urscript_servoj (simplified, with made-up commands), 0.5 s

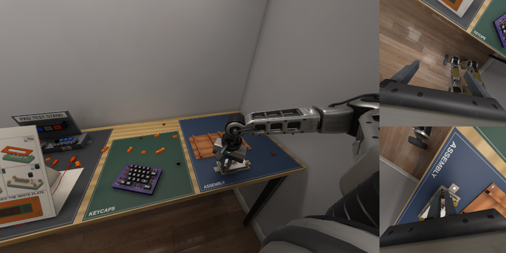R joints 88 78 -108 121 -101 73 -79, 338 -330 860, -1 0 -100, 83 56 -1, 11. L joints 0 115 17 129 -60 87 -139, 297 313 1080, 0 0 -100, 0 -100 0, 110. Torso joints 411. Base. Head -29 36. Camera 117 -42 1301, 71 -39 -58, -48 -88 0
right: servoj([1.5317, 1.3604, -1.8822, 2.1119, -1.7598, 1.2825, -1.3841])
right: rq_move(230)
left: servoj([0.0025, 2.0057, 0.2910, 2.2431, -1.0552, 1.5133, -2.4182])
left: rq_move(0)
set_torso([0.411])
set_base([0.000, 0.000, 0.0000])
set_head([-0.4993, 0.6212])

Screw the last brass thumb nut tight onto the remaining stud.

right: servoj([1.5274, 1.3640, -1.8798, 2.1114, -1.7642, 1.2752, -0.1992])
right: rq_move(239)
left: servoj([-0.0004, 2.0083, 0.2934, 2.2414, -1.0533, 1.5124, -2.4187])
set_base([0.000, 0.000, 0.0001])
set_head([-0.4977, 0.6209])
